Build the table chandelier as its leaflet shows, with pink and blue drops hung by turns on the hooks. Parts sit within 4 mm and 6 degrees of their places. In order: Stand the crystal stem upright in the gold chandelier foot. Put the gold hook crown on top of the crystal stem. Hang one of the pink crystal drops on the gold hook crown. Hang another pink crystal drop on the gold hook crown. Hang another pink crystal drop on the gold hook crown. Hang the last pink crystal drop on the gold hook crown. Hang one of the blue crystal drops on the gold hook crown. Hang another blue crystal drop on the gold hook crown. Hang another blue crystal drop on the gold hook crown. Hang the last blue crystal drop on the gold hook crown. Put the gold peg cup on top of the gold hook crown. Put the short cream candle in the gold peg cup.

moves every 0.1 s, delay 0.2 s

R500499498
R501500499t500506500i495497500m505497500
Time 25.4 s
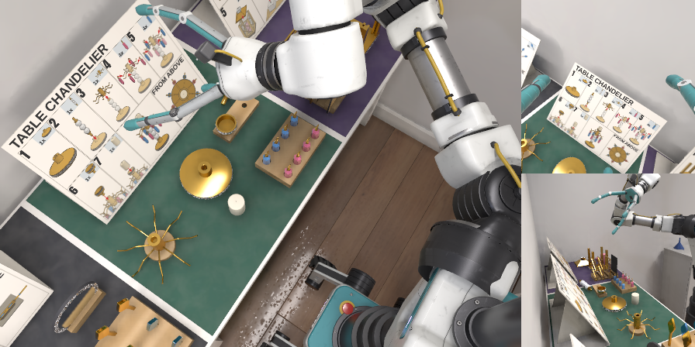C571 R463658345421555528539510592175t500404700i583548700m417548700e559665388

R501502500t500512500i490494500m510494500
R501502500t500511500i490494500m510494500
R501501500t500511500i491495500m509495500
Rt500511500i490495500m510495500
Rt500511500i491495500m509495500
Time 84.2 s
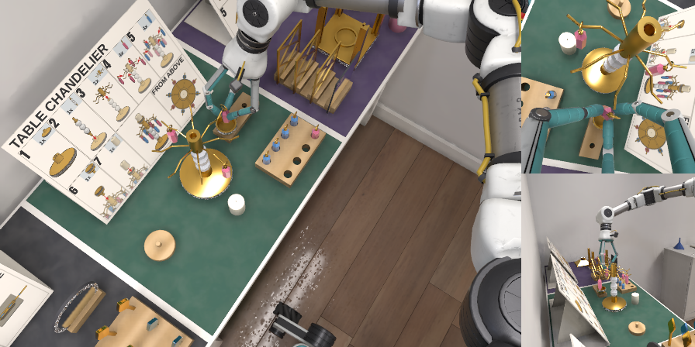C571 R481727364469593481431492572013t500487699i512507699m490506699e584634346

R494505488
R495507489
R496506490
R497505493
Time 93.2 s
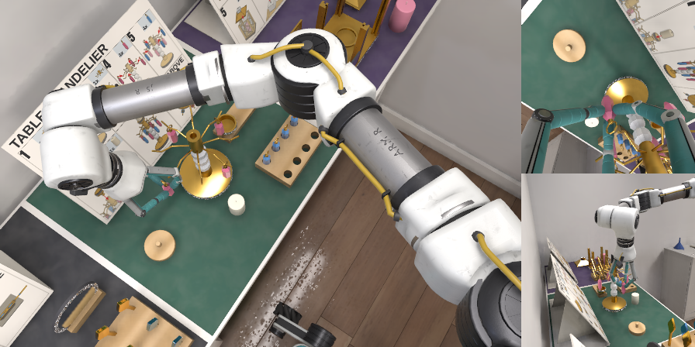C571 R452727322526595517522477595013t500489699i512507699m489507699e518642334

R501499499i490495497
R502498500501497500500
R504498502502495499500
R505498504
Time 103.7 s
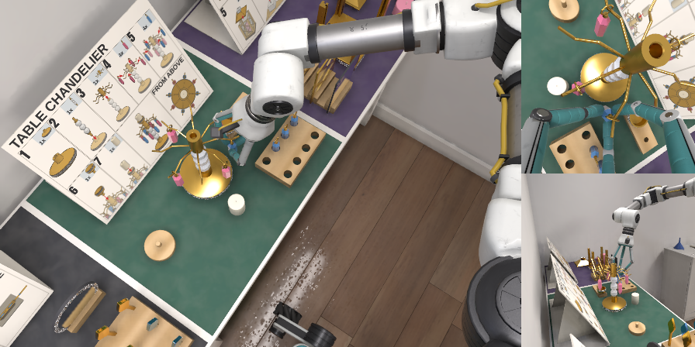C571 R485731347470595507499492600013t500487699i511506699m489507699e591633345

Rt500502499i497498499m503498499
Rt500499500i501500500m499500500
Rt500499500i501501500m499501500
Rt500499500i501501500m499501500
Rt500498500i502501500m498501500
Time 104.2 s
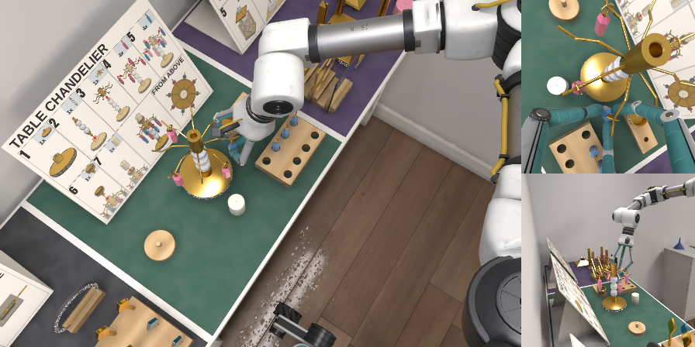C571 R485731347470595507499492600016t500486699i513507699m488507699e591633345

Rt500495500i504502500m496502500
Ri504502500m496502500
hold
Rt500499500i501501500
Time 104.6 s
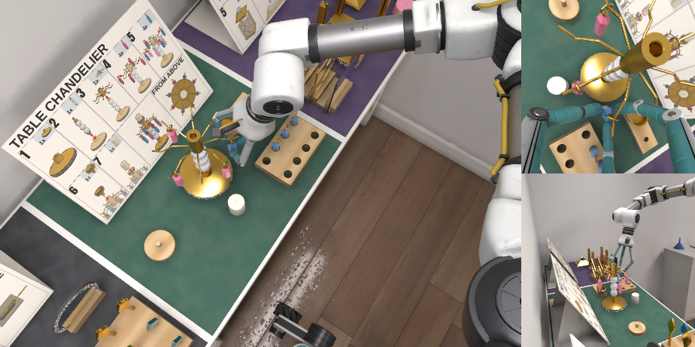C571 R485731347470595507499492600025t500481699i516509700m484509699e591633345

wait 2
R501494499
R502488499
R504479499
R505472499
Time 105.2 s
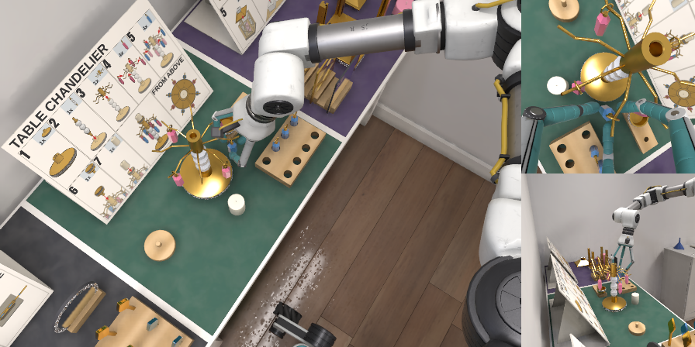C571 R485729347470595507499492600027t500480699i517510700m483510699e592632344

R507465500
R508463500t500499500i501501500m499501500
R514471503500504500500
R521486505500509500500i501500500
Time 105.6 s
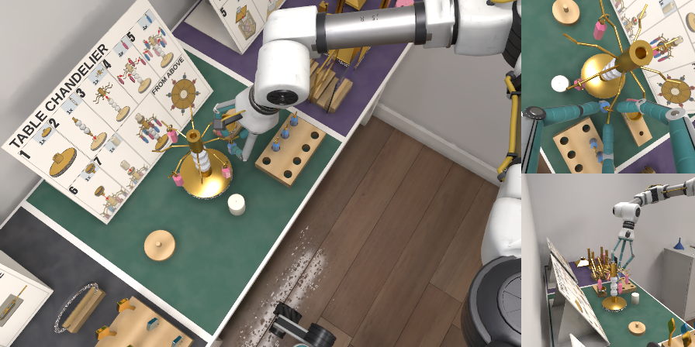C571 R488719348470595507499492600028t500480699i518510700m483510699e596629343

R529508508499519501500
R533525509499529502500
R532534509499536504500
R528537508499539506500
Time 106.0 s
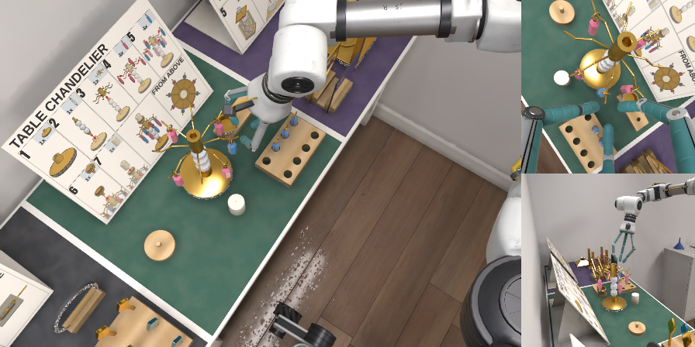C571 R495718350470595511514493599029t500479699i519511700m482511699e604627340

R525541507499539507500
R524545506500538508500
R519544506500530507500
R513538504500520505500
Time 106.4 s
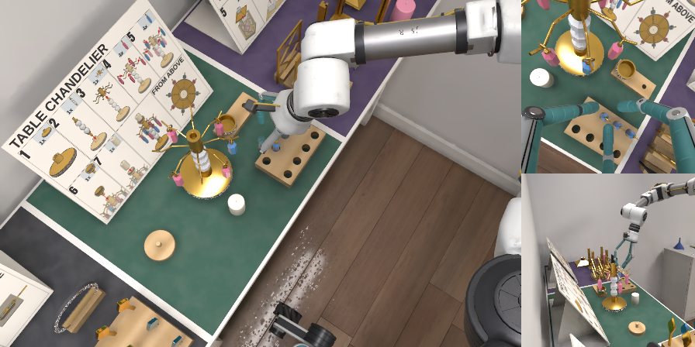C571 R507734355472593525563498577029t500479699i519510700m482511699e607628339

R507524502500511503500
hold
hold
hold
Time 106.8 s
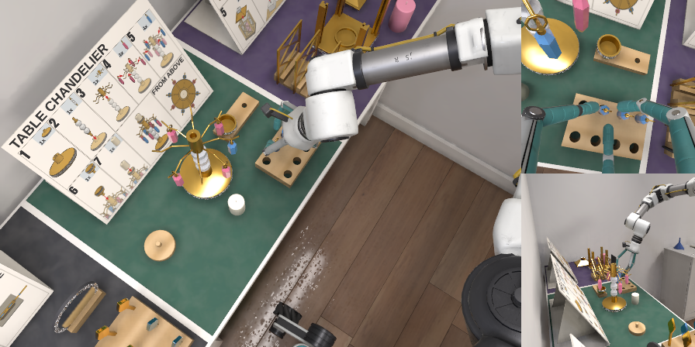C571 R510745357473591530577501564029t500479699i519510700m482511699e605630340

hold
R499509500
R498519501
R498527501
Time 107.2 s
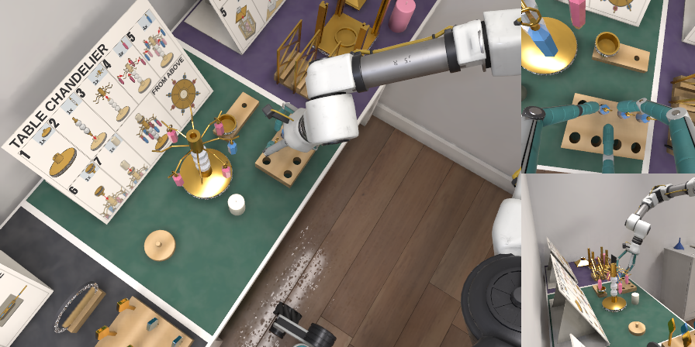C571 R510745357473591530577501564029t500479699i519510700m482511699e605631340

R498527501t500502500i497499500m502499500
R499522500t500504500i495498500m504497500
R500514499t500504500i495497500
R500507499t500504500i496497500m504498500
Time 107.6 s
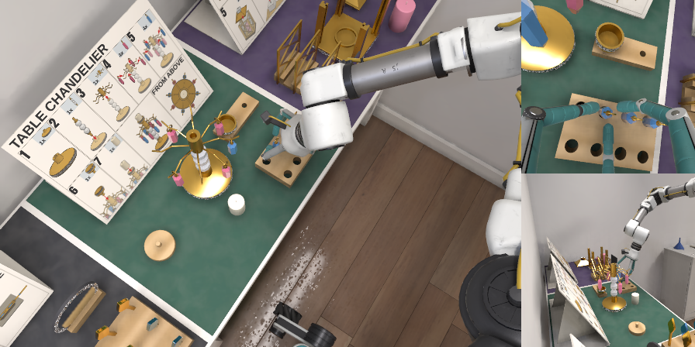C571 R509755358473591530577501564024t500481699i516509700m484510699e600635341

R500503499t500504500i496497500m504498500
Rt500504500i495497500m504498500
Rt500501500i498499499m501499500
Rt500504498i492496496m506496497
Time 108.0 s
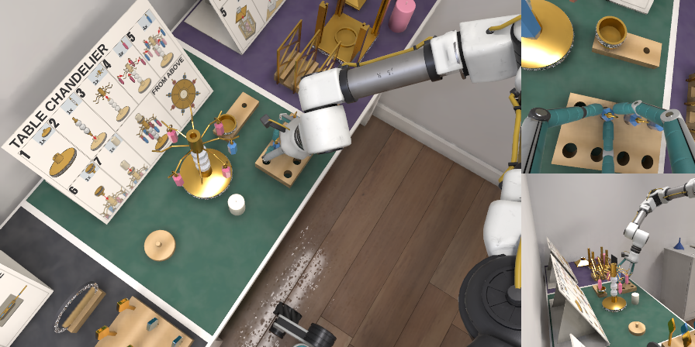C571 R509757358473591530577501564016t500486699i512507700m488507700e599636342

Rt500508496i487493494m511493495
Rt500510496i486492494m513493494
R500498498i488493495m513493495
R500492498
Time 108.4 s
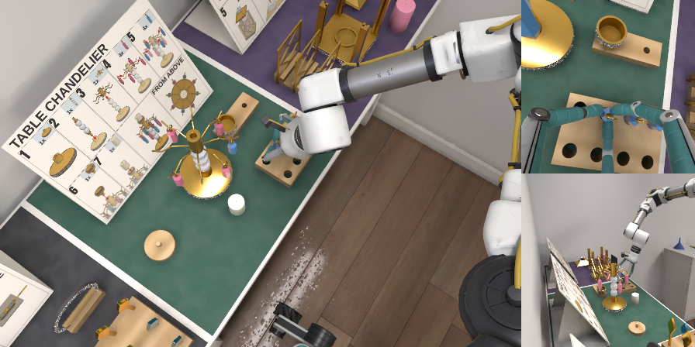C571 R509757358473591530577501564013t500487698i510506699m488506698e599636342

R500484498501499500500
R500473499i488492496
R499465499500500500500
R496455502498505500500
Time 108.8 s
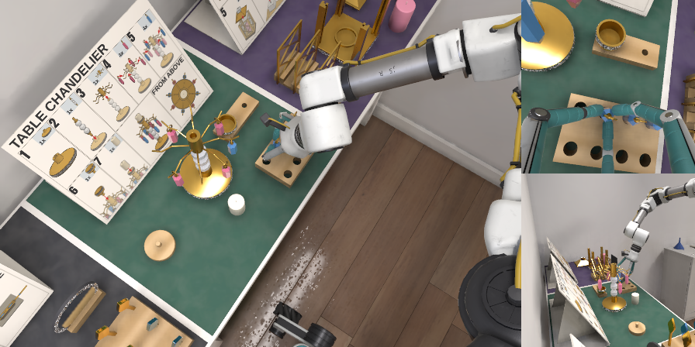C571 R509751358473591531576501565013t500487698i510506699m488506699e601634341

R489449507496510500500
R477446515494517500500
R466447522492522500500e478496510
R455453527490527500500e461503514
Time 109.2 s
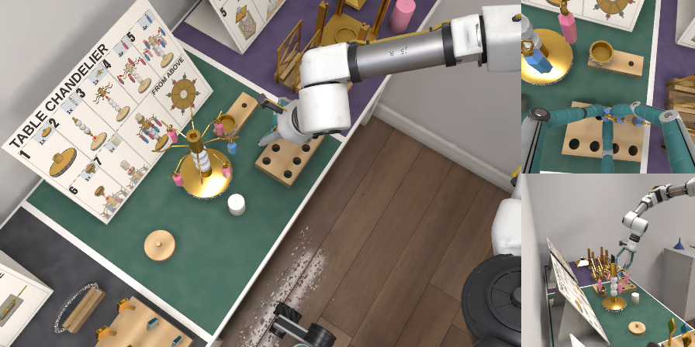C571 R504734362477593529585504553013t500487698i510506699m488506699e603630341

R449459528490531500500e448505516
R448468524490534499500
R449474520491536499500i489491495m513494495
R451481515492537499500
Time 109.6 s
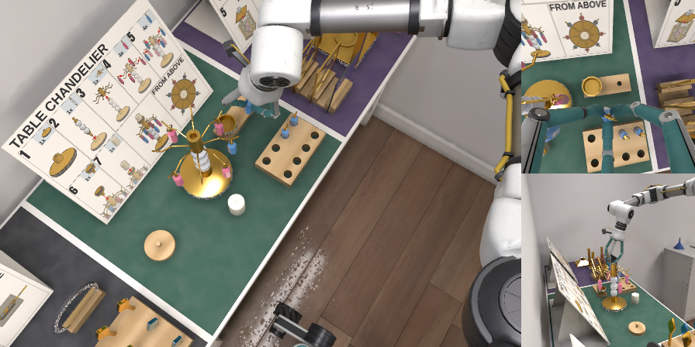C571 R487721372488596524598508516013t500487698i510506699m488506699e586632346

R452485511493538498500
R453489507495538497500
R452490503496538497500
R453493497497538496500
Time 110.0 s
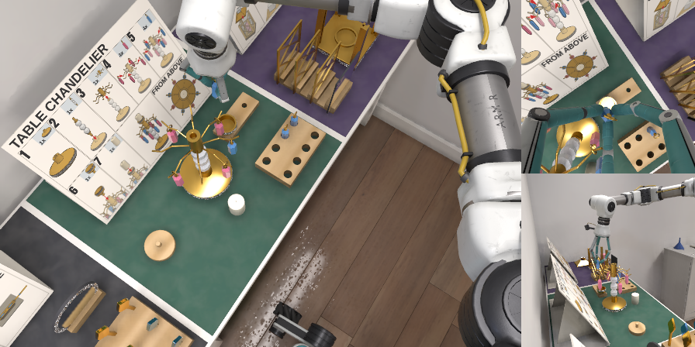C571 R473717376499598518596506474013t500486698i510506699m489506698e561634348

R453496491498538496500
R454498485500538495500
R454500478501538494500
R455503469503537494500
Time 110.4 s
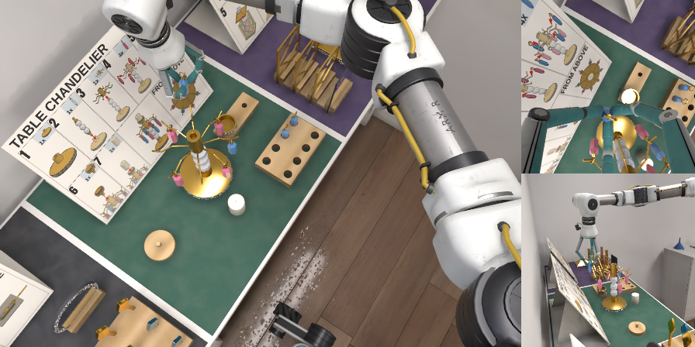C571 R456715374511599511574499432013t500487698i510506699m489506698e534635343

R457506460504537493500
R461510451504535493500
R467513443505532493500
R480517440505527494500
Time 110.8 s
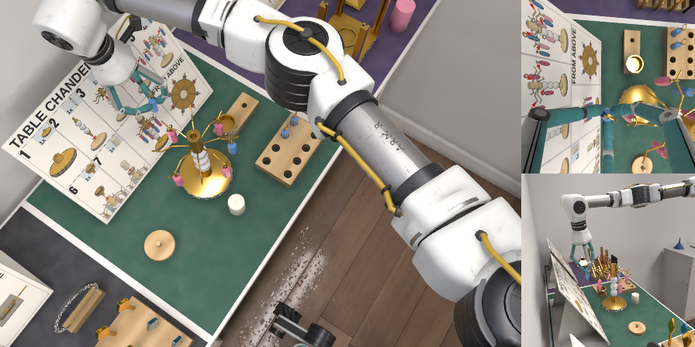C571 R441718361524597505535496407013t500487698i510506699m489506698e509636329

R494519442505522495500
R511518459503516497500
R520514475502511498500
R518507490
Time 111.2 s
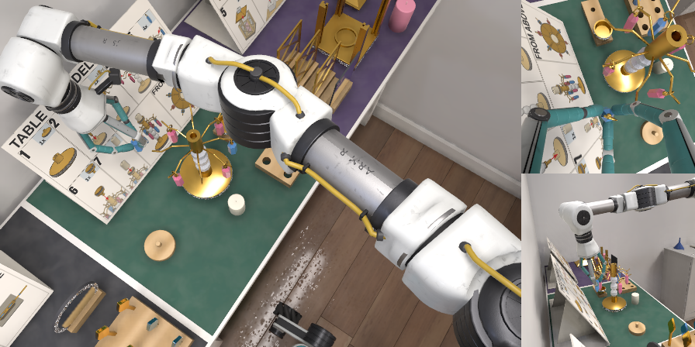C571 R437724341532595503507501400013t500487698i510506699m489506698e501641323

R510503496
hold
hold
hold
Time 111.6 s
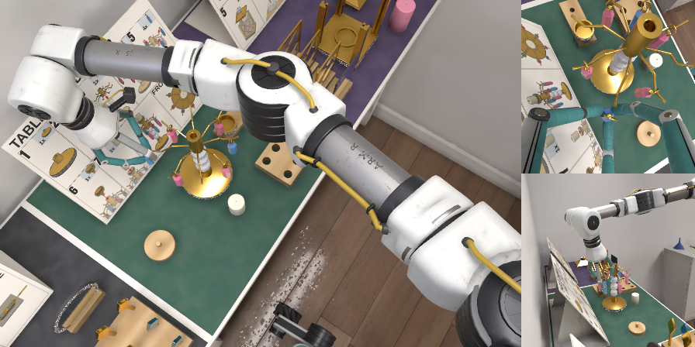C571 R442727339533595502502501400013t500487698i510506699m489506698e506643326

R504498499498500500500
R508498500496500500500
R512500501
R512501500
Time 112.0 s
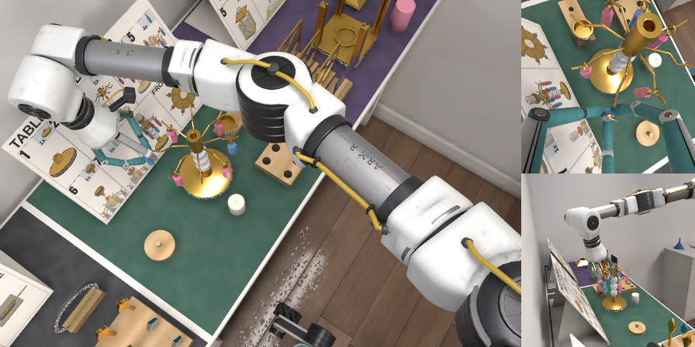C571 R442727339533594500502499400013t500487698i510506699m489506698e507644326

R513503500
R512505500
R511506501
R509506501
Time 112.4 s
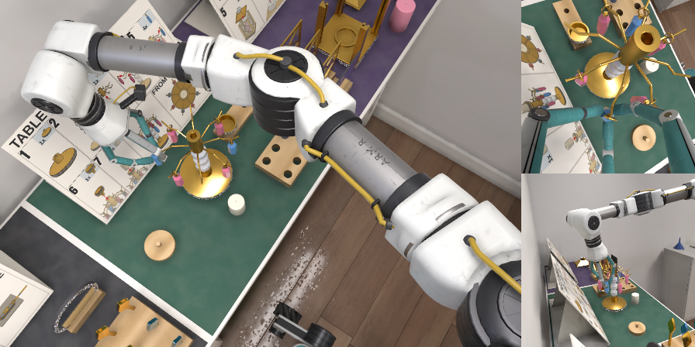C571 R447728340533594498502498400013t500487698i510506699m489506698e511645329

R506505500
R504505499
hold
hold
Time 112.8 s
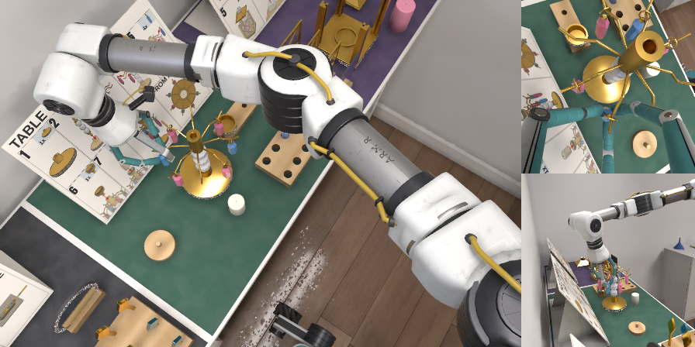C571 R449731340533595498502498400013t500487698i510506699m489506698e513646330

hold
R501499498
R501499498501500501500
R501499497503500501500
R501499497505500501500t500505499i493495497m507497498
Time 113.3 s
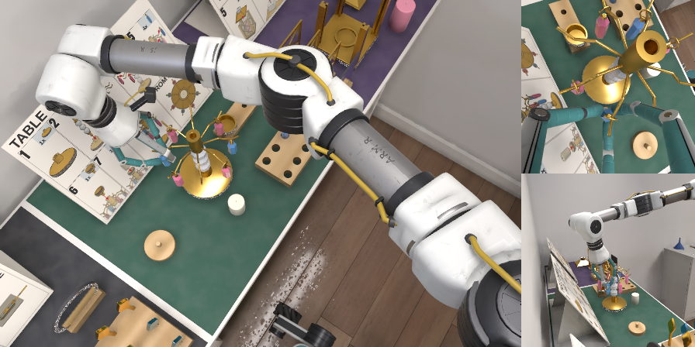C571 R449731340533595498502498400013t500486698i510505699m489506698e513646330

Rt500501500i499500500m501500500
Rt500499500i501500500m499500500
Rt500499500i501501500m499501500
Rt500498500i502501500m498501500
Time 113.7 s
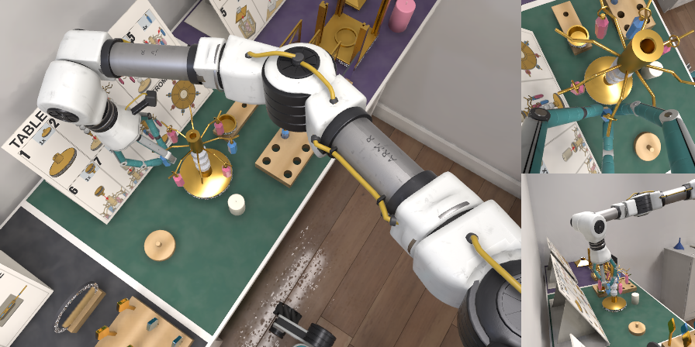C571 R449731340532595503502502400015t500486699i511506699m488507699e514646331

Rt500497500i502501500m498501500
Ri503502500m497501500
Rt500498500i504503500m497502500
hold
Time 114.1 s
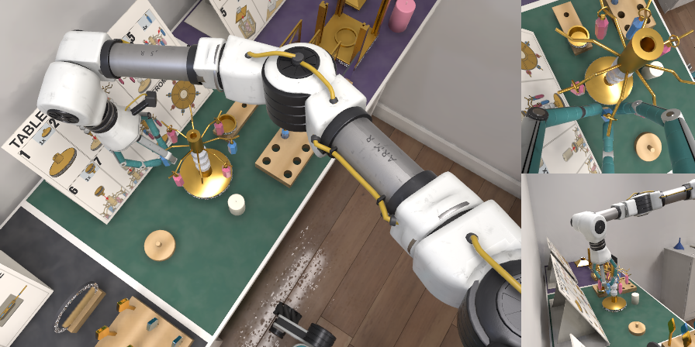C571 R449731340532595503502502400021t500482699i514508699m485508699e514646331

Rt500498501
hold
hold
R500493498
R498487498
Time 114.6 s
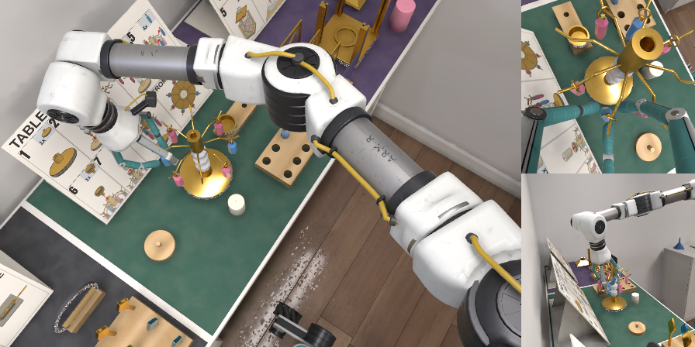C571 R449731340532595502502502400027t500480700i517510700m483510699e514646331

R497478498
R496472497
R494465497
R495460497500499500500t500499500i501501500m498501501
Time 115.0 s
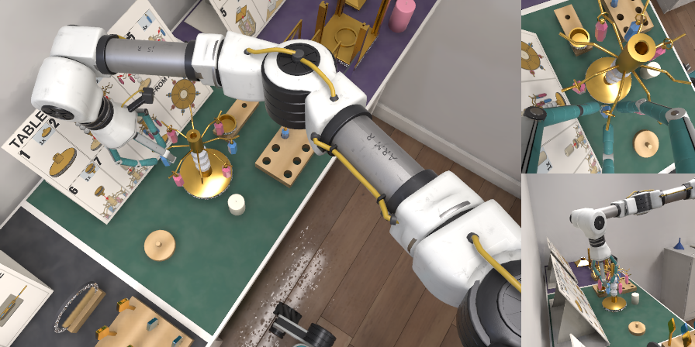C571 R448725340532595503502502400027t500479700i517510700m483510699e514643332

R504456500499494501500
R517454504498488502500m499501500
R536456509497479504500
R550462513496472505500e560474532
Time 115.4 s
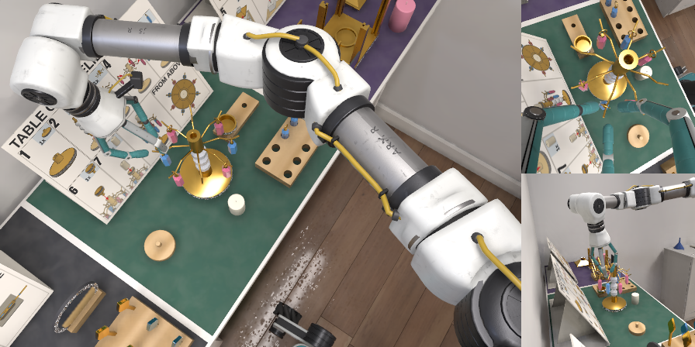C571 R450709341529596504511501401030t500479700i518511700m481511700e517637335

R556477514496467505500e569476530
R555493513497464504500
R549506511498462503500
R542512511498461503500
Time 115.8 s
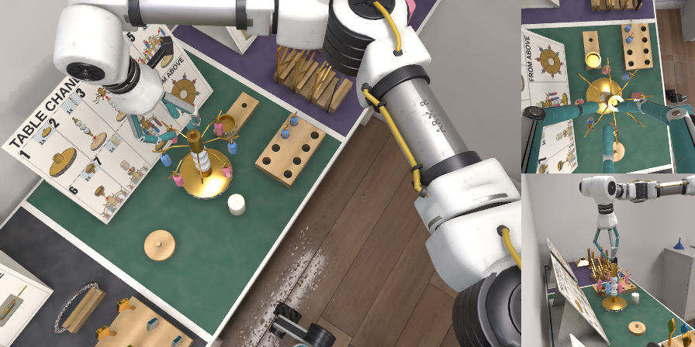C571 R467702346521597510545500411030t500479700i518511700m482511699e540629345

R538515509499462503500
R535517509501462502500
R533518508502462502500
R532519508503461501500
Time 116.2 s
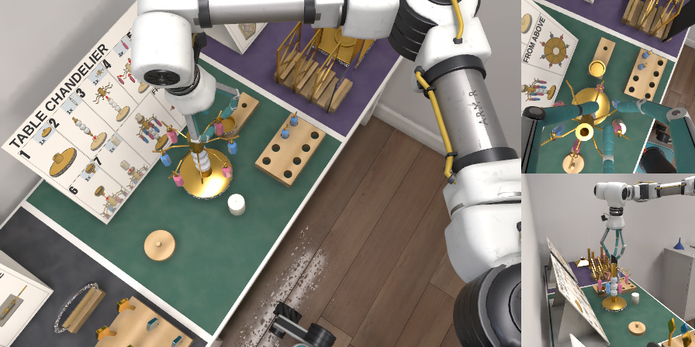C571 R482708351509598518585502447030t500479700i518511700m482511699e561629348

R532520508504461500500
R533521508505462499500
R534524509506462499500
R535526510507462499500
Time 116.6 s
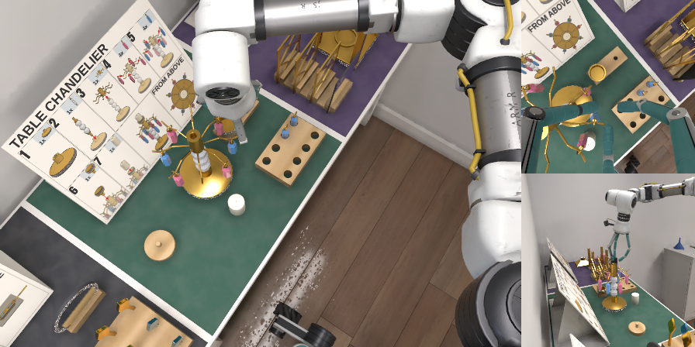C571 R493716355499597525600503493030t500479700i518511700m482511699e578630348

R538531511509462498500
R540536512510463497500
R541542513510466497500
R539547514509471497500
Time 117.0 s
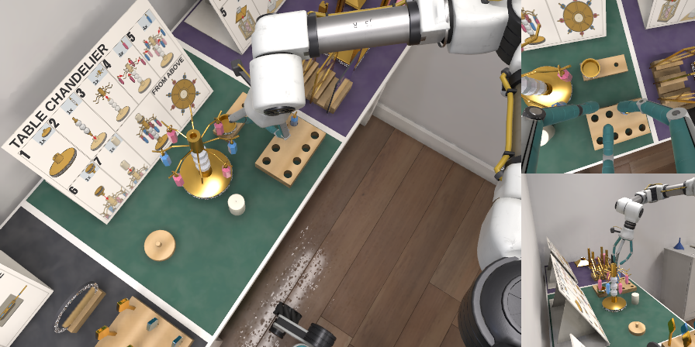C571 R504726360489594531594500534030t500479700i518511700m482511699e596629343

R530544511507478498500
R519537507505485498500
R509523503503491499500
hold
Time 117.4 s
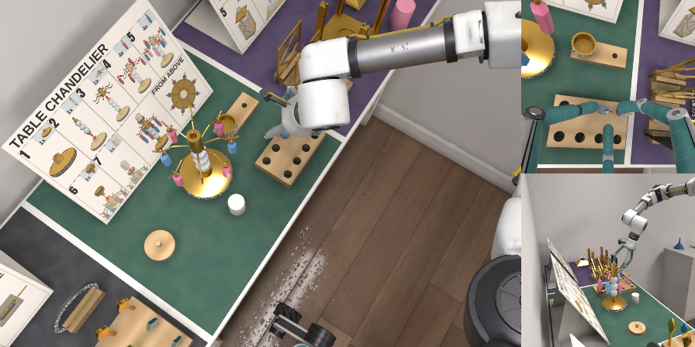C571 R515742365482592536580492560030t500479700i518511700m482511699e604630340

hold
hold
R500509500
R499519501
